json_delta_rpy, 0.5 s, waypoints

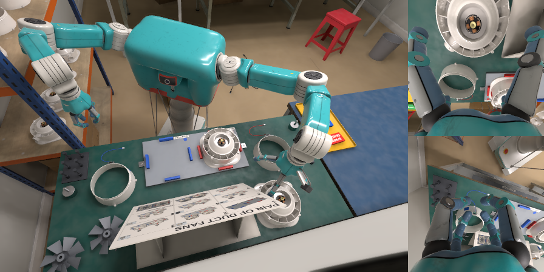R 496 -130 177, -1 1 -100, -12 99 1, 28, tips 0 -21 123, 20 0 123, 0 21 123, -20 0 123. L 432 556 130, 1 -1 -100, 97 -23 1, 126, tips 0 91 111, 90 0 112, 0 -91 112, -90 0 112. Base. Camera 778 359 764, -53 -13 -84, -33 94 6

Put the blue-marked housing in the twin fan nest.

{"right": {"position": {"x": 0.3, "y": -0.2, "z": 0.0}, "rotation": {"roll": 0.0, "pitch": 0.1, "yaw": 0.0}, "thumb": {"thumb_x": 0.0, "thumb_y": -0.1, "thumb_z": 0.0}, "index": {"index_x": 1.1, "index_y": 0.0, "index_z": 0.3}, "middle": {"middle_x": 0.0, "middle_y": 0.6, "middle_z": 0.4}, "ring": {"ring_x": -0.7, "ring_y": 0.0, "ring_z": 0.4}}, "left": {"position": {"x": 62.5, "y": 39.9, "z": -20.7}, "rotation": {"roll": 0.7, "pitch": 0.2, "yaw": 13.6}, "thumb": {"thumb_x": 0.0, "thumb_y": 0.7, "thumb_z": -0.7}, "index": {"index_x": 0.3, "index_y": 0.0, "index_z": -0.7}, "middle": {"middle_x": 0.0, "middle_y": 0.8, "middle_z": -0.4}, "ring": {"ring_x": -1.0, "ring_y": 0.0, "ring_z": -0.5}}, "base": {"forward": -0.1, "left": 0.0, "turn_left": 0.0}}
